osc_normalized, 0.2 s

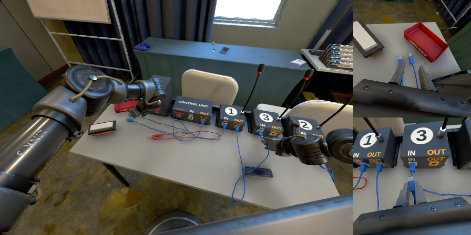R 397 -481 67, 63 -11 -77, -17 -99 0, 15. L 688 131 67, 51 46 -73, 67 -74 0, 36. Base. Head -9 48. Camera 128 -13 610, 66 -11 -74, -16 -99 0

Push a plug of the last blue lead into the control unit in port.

[-0.117, -0.274, -0.002, 0.002, 0.004, -0.100, 1.00, 0.000, 0.000, 0.000, 0.000, 0.000, 0.000, 0.35, 0.000, 0.000, 0.000, 0.000, 0.000]
